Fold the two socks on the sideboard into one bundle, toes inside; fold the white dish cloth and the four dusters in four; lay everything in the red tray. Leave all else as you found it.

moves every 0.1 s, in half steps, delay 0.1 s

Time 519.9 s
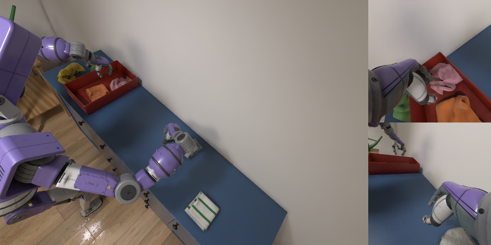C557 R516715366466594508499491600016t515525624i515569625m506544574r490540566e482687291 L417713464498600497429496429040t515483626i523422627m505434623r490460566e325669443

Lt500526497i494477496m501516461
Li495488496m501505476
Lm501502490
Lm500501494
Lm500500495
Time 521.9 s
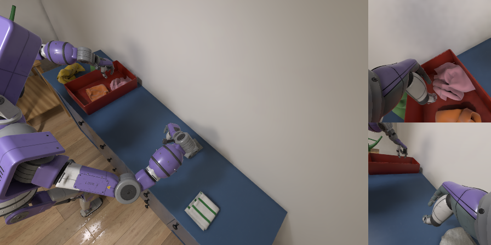C557 R516715366466594508499491600016t515525624i515569625m506544574r490540566e482687291 L421721472500600500445500416017t515477624i515433625m506457574r490460566e332673443

L505512510503492500500t500499500i500501500m500499500r501500500
L502512507503494500500t501494499i501506499m500500498r500500499
L502514504t499506502i499493502m500500501r500500501
L502516501500496500500m500500501r500500501
L502516501500496500500
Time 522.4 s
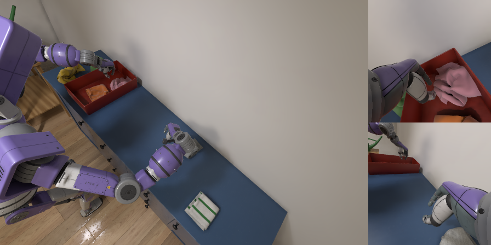C557 R516715366466594508499491600016t515525624i515569625m506544574r490540566e482687291 L422724474501600502450502413011t515472624i516436624m506456573r490460565e334674443

L500514503501496498500
L500514503501496498500
L500514503500496500500
L502516504500496500500
L502516504501496498500
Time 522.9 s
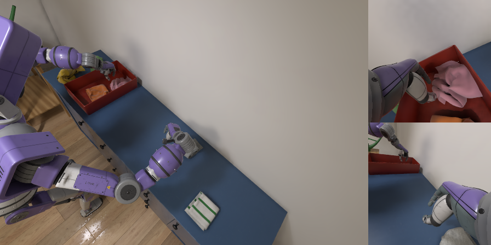C557 R516715366466594508499491600016t515525624i515569625m506544574r490540566e482687291 L422728474501600502453502412016t515475625i515432625m506456574r490460566e334676443

L502514501501496498500
L502512501
L500514503502496501500
L500516503
L502512501501496498500
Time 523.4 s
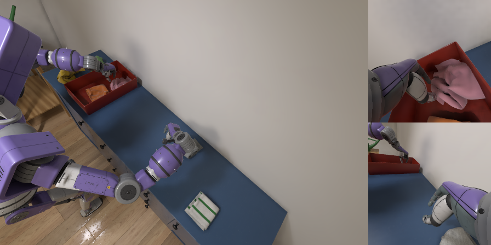C557 R516715366466594508499491600016t515525624i515569625m506544574r490540566e482687291 L422732475501600503457503410016t515475625i515432625m506456574r490460566e335678442

hold
L500500500500500500500
hold
hold
L497506500500494500500
L496514502500488500500
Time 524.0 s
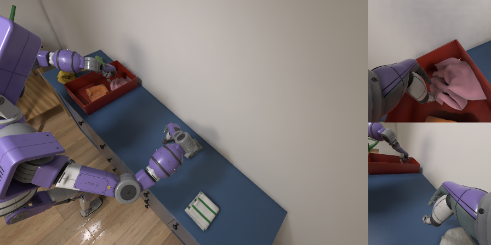C557 R516715366466594508499491600016t515525624i515569625m506544574r490540566e482687291 L422733476502600503458504409016t515475625i515432625m506456574r490460566e336679442

L496518502500486500500
L496518502500486500500
L496516502500486500500
L495516503500488500500
L496516502500492500500e506502500
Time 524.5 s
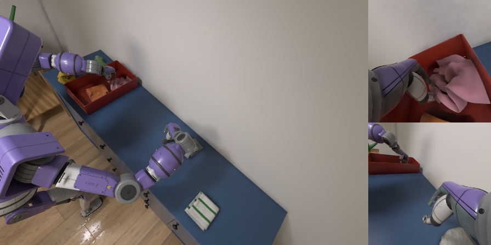C557 R516715366466594508499491600016t515525624i515569625m506544574r490540566e482687291 L421737476501600503469504405016t515475625i515432625m506456574r490460566e338681441

L498518499e504500501
L500518500
L500516500
L500514500
L500512500
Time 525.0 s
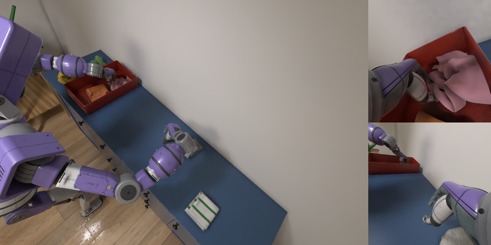C557 R516715366466594508499491600016t515525624i515569625m506544574r490540566e482687291 L421742476501600503473504404016t515475625i515432625m506456574r490460566e339683441

L500510500
L501510498
L501508498
Lt501500500
hold
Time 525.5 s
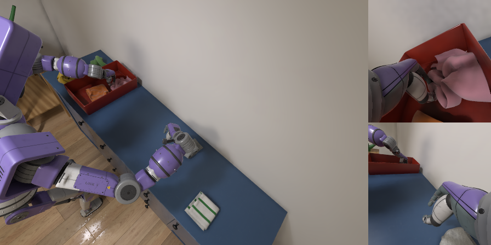C557 R516715366466594508499491600016t515525624i515569625m506544574r490540566e482687291 L421744476501600503473504404016t514475624i515432625m506456574r490460566e339684441

Lt502500500
Lt502497500i500502500
Lt501495500i500504500
hold
Lt501495500i500505500
Li500505500
Lt500496500i500505500
Lt501496500i501505500
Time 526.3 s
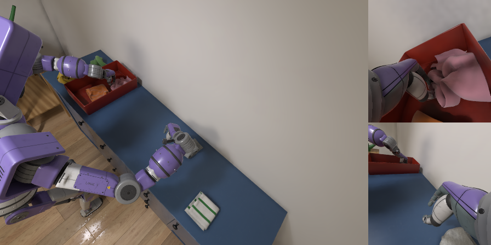C557 R516715366466594508499491600016t515525624i515569625m506544574r490540566e482687291 L421744476501600504473504404008t515469624i515437626m506456574r490460566e339684441

Lt500496500i501506500
Lt500495500i501507500
Lt500495500i501507500
Lt500495500i501508499
Lt500495500i501509498
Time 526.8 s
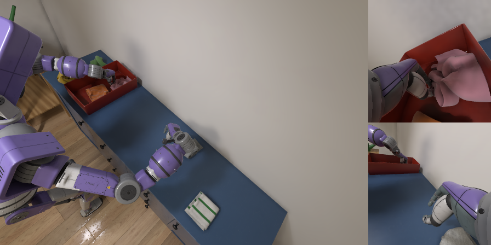C557 R516715366466594508499491600016t515525624i515569625m506544574r490540566e482687291 L421744476502600504473504404000t515464625i516442627m506456574r490460566e339684441

Lt500494500i500504499
Lt500493499
Lt501493498i501508498
L497508500t502489496i502513496m500500498r500500498
Lt502487495i503516495m500500497r500500497
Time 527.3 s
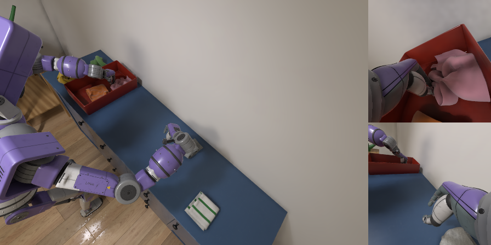C557 R516715366466594508499491600016t515525624i515569625m506544574r490540566e482687291 L421744476502600504473504404000t514461625i516444627m506456574r490460566e339684441

Lm500500497
Lm500500497r500500497
Lm500500497r500500497
Lm500500497
Lm500500497r500500497
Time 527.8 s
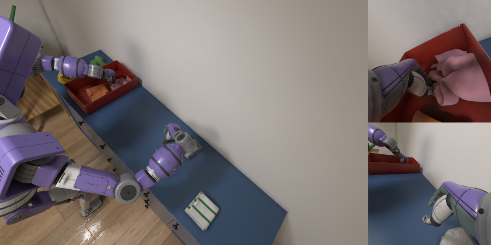C557 R516715366466594508499491600016t515525624i515569625m506544574r490540566e482687291 L421744476502600504473504404000t514462625i517447626m506456569r490460561e339684441

Lm500500497
Lm500500497r500499497
Lm500500497
Lm500500497
Lm500499498r499499499
hold
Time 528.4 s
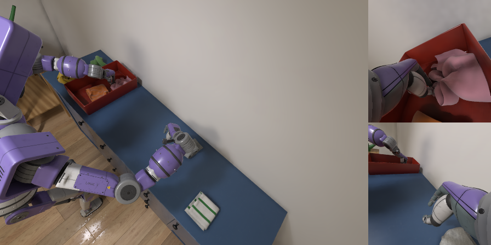C557 R516715366466594508499491600016t515525624i515569625m506544574r490540566e482687291 L421744476502600504473504404000t514462625i517447626m506456564r490459557e339684441

Lr500499499
Lr500499499
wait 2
L498502499t502480493i502518492
L498496499t503474490i504525489
L498490499t503474489i503525488
L500488500
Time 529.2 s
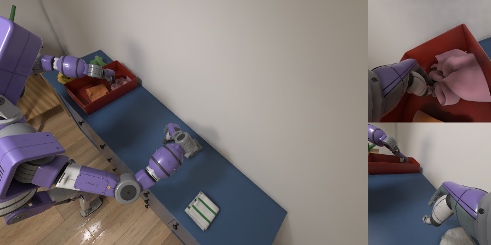C557 R516715366466594508499491600016t515525624i515569625m506544574r490540566e482687291 L421743476501600503473504404000t513461625i517448626m506455563r490457556e339683441

L502480501500502500500t504474489
L502472501500506500500
L503468500500506500500
L503470500500506500500
L504470501500506500500
